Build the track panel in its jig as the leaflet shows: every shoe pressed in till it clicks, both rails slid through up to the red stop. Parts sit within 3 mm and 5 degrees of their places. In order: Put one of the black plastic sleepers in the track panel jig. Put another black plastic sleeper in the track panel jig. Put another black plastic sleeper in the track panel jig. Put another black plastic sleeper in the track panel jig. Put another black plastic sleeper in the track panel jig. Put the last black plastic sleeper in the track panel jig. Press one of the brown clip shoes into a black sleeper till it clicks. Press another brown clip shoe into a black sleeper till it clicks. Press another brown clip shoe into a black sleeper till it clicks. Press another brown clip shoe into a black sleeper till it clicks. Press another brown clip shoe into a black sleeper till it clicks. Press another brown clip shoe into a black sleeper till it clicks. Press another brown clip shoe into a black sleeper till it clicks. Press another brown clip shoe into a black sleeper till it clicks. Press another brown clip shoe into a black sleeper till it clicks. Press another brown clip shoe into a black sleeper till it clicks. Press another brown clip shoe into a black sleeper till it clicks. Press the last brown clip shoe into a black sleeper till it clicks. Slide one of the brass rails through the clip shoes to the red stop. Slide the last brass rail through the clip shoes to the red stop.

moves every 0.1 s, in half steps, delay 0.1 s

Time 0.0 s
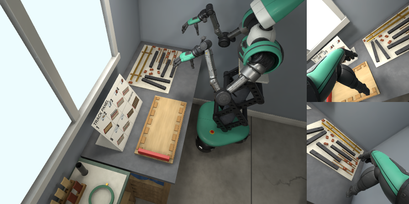C554 R574738595501600500403501524096t515488623i521606624m504606625r487607622l472604602e646757599 L552735499501600500597499475096t515512623i521394624m504394625r487393622l472396602e607747444

hold
Rm500498500
Ri498500500m500481499r500489501l500498501
Ri496500500m500456485r500458494l502476507
Ri495500500m502445462r502437467l506446496
Rm502459456r503450448l507439468
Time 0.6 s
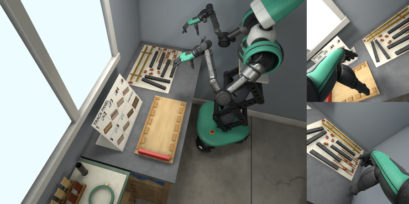C554 R574738595501600500403501524086t515488623i518605624m504572617r487576620l473589608e646757599 L552735499501600500597499475096t515512623i521394624m504394625r487393622l472396602e607747444

Ri498500500m502483469l505462455
Rl501489465
Rm500499494l500500486
Rm500500496r500500495l501500495
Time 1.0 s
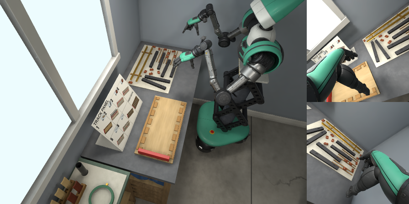C554 R574738595501600500403501524072t515488623i515605624m506544578r490540571l478538564e646757599 L552735499501600500597499475096t515512623i521394624m504394625r487393622l472396602e607747444

Rl501501496 B501503502
Rr500501497l500501497 B503510506
B505520512
B508530518
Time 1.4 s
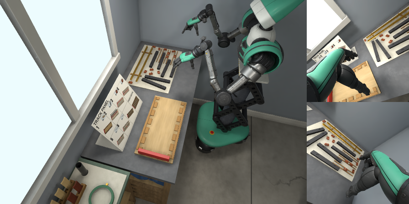C554 R572738593500600500403500523072t515488623i515605624m506544575r490540566l479539560e644757598 L552734496501600499597499476096t515512623i521394624m504394625r487393622l472396602e606747442

B510540523
B512549528
B514557533
L501500496 B515563537
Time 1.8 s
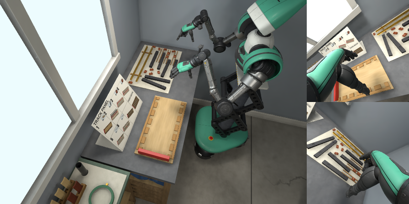C554 R559738569501600500401501516072t515488623i515605624m506544575r490541566l479539559e633757582 L545735472501600499599499483096t515512623i521394624m504394625r487393622l472396602e604747424

B516567540
B516570541
B517572542
B516571541
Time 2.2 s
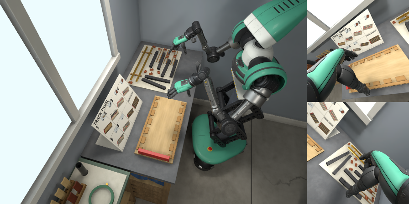C554 R542738531501600500400501505072t515488623i515605624m506544575r490541566l479539559e614757553 L539735433501600500600499494096t515512623i521394624m504394625r487393622l472396602e603747393

B516569540
B515565538
B515559535
B513551531
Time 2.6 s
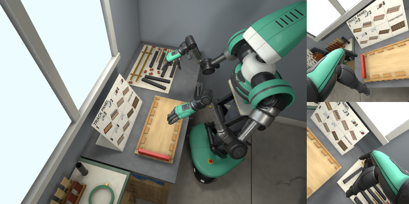C554 R529738491501600501400501494072t515488623i515605624m506544575r490541566l479539559e599757521 L537735393501600500600499505096t515512623i521394624m504394625r487393622l472396602e605747360

B511544526
B508535520
B506524514
B504513508
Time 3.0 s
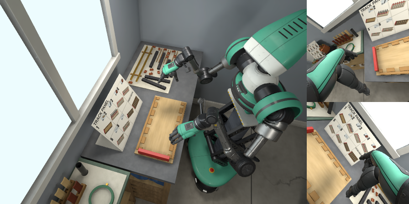C554 R524738466501600501401501487072t515488623i515605624m506544575r490541566l479539559e590757498 L538735368501600500599499512096t515512623i521394624m504394625r487393622l472396602e609747339

hold
hold
hold
hold
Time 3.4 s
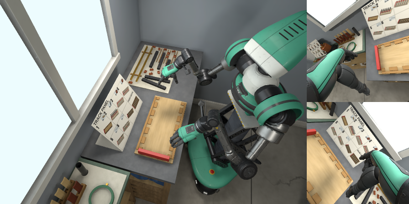C554 R523738464501600500401501486072t515488623i515605624m506544575r490541566l479539559e589757494 L539735366501600500599499513096t515512623i521394624m504394625r487393622l472396602e610747335

hold
R494496515500492500500t500503501i500498501 L497490479500498500500e501486481
R485494540500482500500t500508501i500492501 L493476461500496500500e503466461
R474490570500472500500t500511501i500488501 L486458439500494500500e508444438
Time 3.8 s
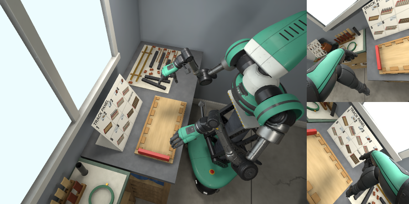C554 R522738465500600501402501483070t515489623i515604624m506544575r490541566l479539559e589757495 L538734364501600500599499514096t515512623i521394624m504394625r487393622l472396602e610746334

R466486588500464500500t500512500i500489500e491474574 L482446420500492500500e515424425
R461484604499456502500t500512500i500493499e494454615 L480438402502490501500e523406416
R458482614500452500500t500512500i500492499e500436638 L479432389501488503500e524410429
R457480621499450502500t500514500i500488500e506420633 L478428386501486503500e513428456
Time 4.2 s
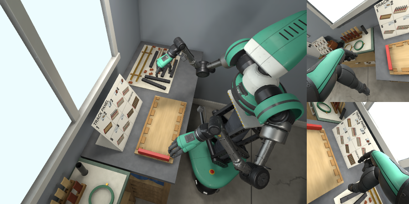C554 R515735483501600501410501457047t515505624i515590625m506544575r490541566l479539559e587751509 L534723347501600500598499519096t515512623i521394624m504394625r487393622l472396602e612732320

R456478622499450502500t500513500i500488500e498420598 L479430389501488503500
R454480621499450502500t500511500i500488500e490420571 L481438400500490500500
R454482617499450502500t500507499i500491499m500500499r500500499e477420547 L482448413500490500500
R460484606500456500500t500498500i500499500 L487464438
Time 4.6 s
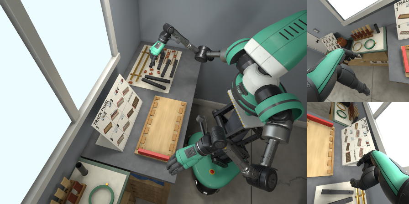C554 R506731507500600501430501429025t515520624i515575625m506544575r490541566l479539559e587736529 L530710326501600501596499527096t515512623i521394624m504394625r487393622l472396602e613719313

R465486590500462500500t500501500i500499500 L493476461499496502500
R478490565500472500500t501510498i501489498m500500499r500500499l500500499e474444506 L498488482
R486492541501482503500t500501500i500499500m500500501r500500501l501500500e488458511
R495496521t500507499i500493499m501500500r499500500e499480509
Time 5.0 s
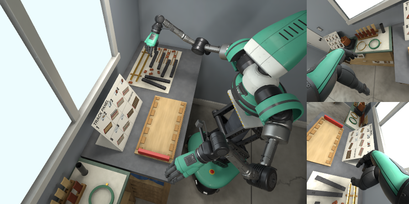C554 R500729524501600500449500414016t516525623i516568624m506544573r490540565l478539559e580722533 L528705318500600501595500530096t515512623i521394624m504394625r487393622l472396602e611715313

R498498506t499496501i499505501m500500501r500500501l500500501e501494503
R500500500500500500500e502498501 L500500500
hold
hold
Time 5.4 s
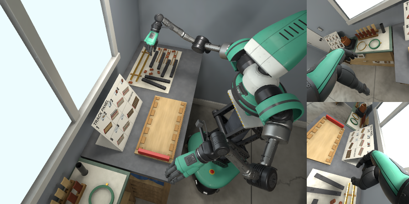C554 R500729525500600500451500413020t515523624i515571625m506544574r490540566l478539560e580719534 L529705318500600500595500530096t515512623i521394624m504394625r487393622l472396602e611715313

R500502500 L500502500
R500510500e498512499 L500510500e497512501
R500522500501500498500e497526498 L500522500e494526501
R500538500e494542498 L497536501e492540502
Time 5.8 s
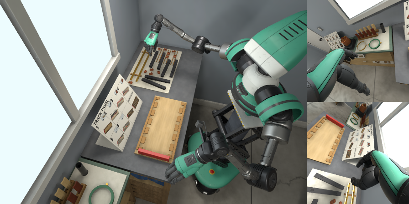C554 R500730525500600500451500413021t515522624i515572625m506544574r490540566l478539560e580719534 L528707318500600500595500530096t515512623i521394624m504394625r487393622l472396602e611716313

R498544499e496550499 L497544501e493548500
R498554499e499556502 L497552501e496554499
R500554500e501556503 L500556500e497556498
R500548500e498552503 L500550500e494552498
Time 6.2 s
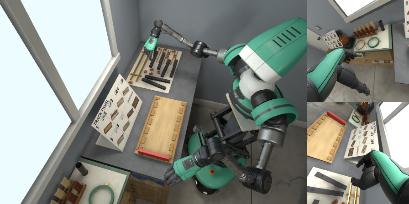C554 R499740525501600500451501413021t515522624i515572625m506544574r490540566l478539560e579729534 L528717318500600500595500530096t515512623i521394624m504394625r487393622l472396602e610726313

R500542500e496550502 L501544498e492548497
R500540500e495548504 L500538500499500497500e489544498
R500542500e495550504 L500542500e491546496
R500546500e495552504 L500544500e492550497
